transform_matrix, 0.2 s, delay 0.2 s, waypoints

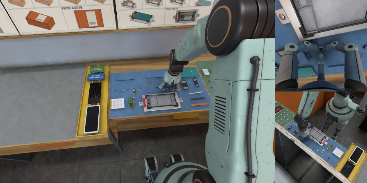R 460 -30 824, -1 0 -100, 67 74 0, 20, tips 0 -18 133, 16 9 132, -16 9 133. Base. Camera 42 203 1488, 53 -6 -85, -10 -99 0
matrix: -0.738 0.674 -0.006 0.460 0.674 0.738 0.000 -0.030 0.004 -0.004 -1.000 0.824; gripper: 0.020; thumb: 0.000 -0.018 0.133; index: 0.016 0.009 0.132; middle: -0.016 0.009 0.133
base: 0.000 0.000 0.000

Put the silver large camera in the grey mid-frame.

matrix: -0.739 0.674 -0.006 0.460 0.674 0.739 -0.004 -0.030 0.002 -0.007 -1.000 0.824; gripper: 0.007; thumb: 0.000 -0.011 0.133; index: 0.009 0.006 0.132; middle: -0.010 0.006 0.133
